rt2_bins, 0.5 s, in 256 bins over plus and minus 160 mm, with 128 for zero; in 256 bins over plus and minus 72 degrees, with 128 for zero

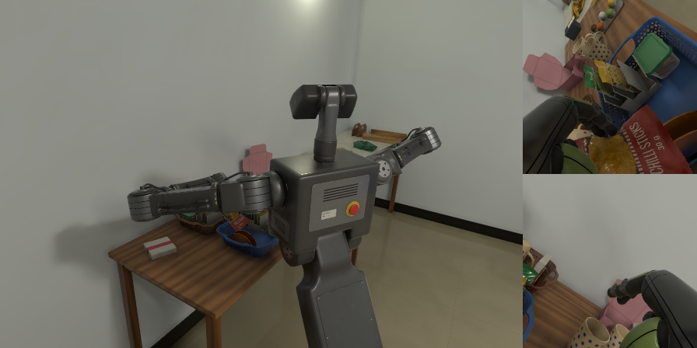R 467 -288 233, 51 24 -82, 74 35 57, 96, tips 15 -10 124, 24 103 125, 7 103 126, -10 41 66, -21 39 60. L 413 135 180, 28 8 -96, -52 85 -8, 59, tips 15 -13 124, 24 -84 125, 7 -91 125, -10 -40 63, -22 -40 57. Base. Camera -735 580 830, 83 -42 -36, -44 -90 2

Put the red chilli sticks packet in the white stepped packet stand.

0 128 127 128 128 128 128 0 128 128 128 128 128 128 128 128 128 128 128 128 128 128 128 150 36 137 143 97 128 105 128 128 128 128 128 128 128 128 128 128 128 128 128 128 128 128 128 128
